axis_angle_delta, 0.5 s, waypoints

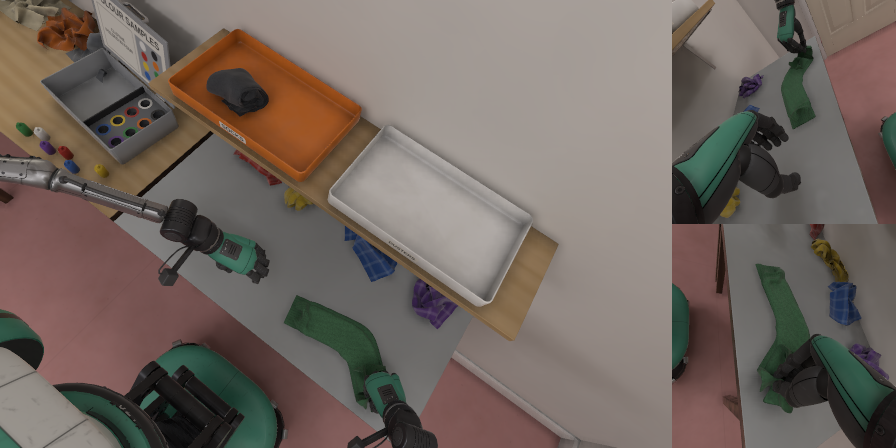R 404 -352 50, -10 -12 -99, 63 76 -16, 0, tips 16 38 124, 22 52 126, 3 46 125, -12 47 122, -28 49 109. L 433 56 142, -1 0 -100, -34 94 0, 49, tips 15 -15 124, 21 -79 126, 4 -79 126, -13 -80 122, -27 -82 109. Base. Camera 322 -179 978, 38 15 -91, 58 -81 11

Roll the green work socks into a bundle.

right position: 3.2 3.8 0.7; rotation: -0.78 0.61 0.11 12.8; thumb: 0.6 4.3 -2.5; index: -0.4 -2.6 -1.4; middle: 0.1 -1.1 -0.7; little: 0.0 0.0 0.0
left position: 0.0 0.0 0.0; gripper: 5.0; thumb: 0.0 0.0 0.0; index: 0.0 0.0 0.0; middle: 0.0 0.0 0.0; ring: 0.0 0.0 0.0; little: 0.0 0.0 0.0
base: 0.0 0.0 0.0
